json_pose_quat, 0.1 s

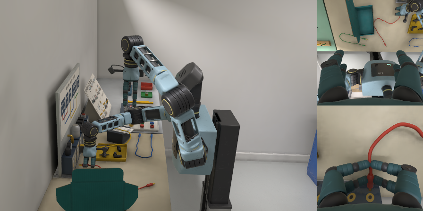R 535 -164 46, 0 0 -100, -2 100 0, 0, tips 19 -7 109, 19 8 108, -19 12 108, -19 -11 107. L 332 109 544, 0 0 -100, 0 -100 0, 112, tips 19 66 131, 19 -66 131, -19 -66 131, -19 66 131. Base. Camera 296 1476 1032, -6 -93 -35, -100 4 6
{"right": {"position": [0.535, -0.164, 0.046], "rotation": [0.002, 0.012, -1.000, -0.001], "gripper": 0.000, "thumb": [0.019, -0.007, 0.109], "index": [0.019, 0.008, 0.108], "middle": [-0.019, 0.012, 0.108], "ring": [-0.019, -0.011, 0.107]}, "left": {"position": [0.332, 0.109, 0.544], "rotation": [0.001, 1.000, 0.000, -0.001], "gripper": 0.112, "thumb": [0.019, 0.066, 0.131], "index": [0.019, -0.066, 0.131], "middle": [-0.019, -0.066, 0.131], "ring": [-0.019, 0.066, 0.131]}, "base": [0.000, 0.000, 0.000]}

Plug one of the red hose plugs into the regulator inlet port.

{"right": {"position": [0.536, -0.164, 0.044], "rotation": [0.002, 0.015, -1.000, -0.001], "thumb": [0.019, 0.010, 0.091], "index": [0.019, -0.016, 0.081], "middle": [-0.019, -0.011, 0.081], "ring": [-0.019, 0.012, 0.083]}, "left": {"position": [0.331, 0.108, 0.544]}}
